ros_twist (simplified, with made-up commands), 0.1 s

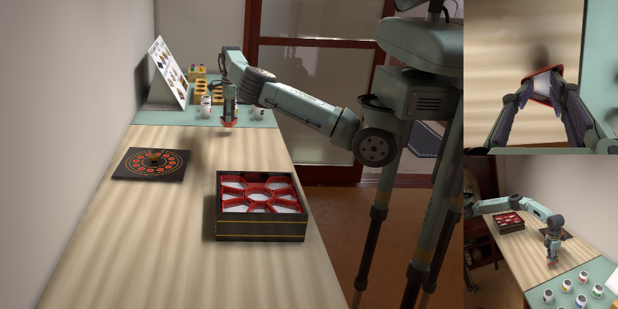R 588 -541 66, 0 -1 -100, -8 -100 1, 34. Base. Camera 650 952 621, -5 -90 -43, -100 3 4

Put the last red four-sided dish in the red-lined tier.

twist: {linear: {x: -0.025, y: 0.202, z: 0.123}, angular: {x: 0.02, y: 0.00, z: 0.04}}
gripper: {position: 0.035}
cmd_vel: {linear: {x: 0.000, y: 0.000}, angular: {z: 0.00}}
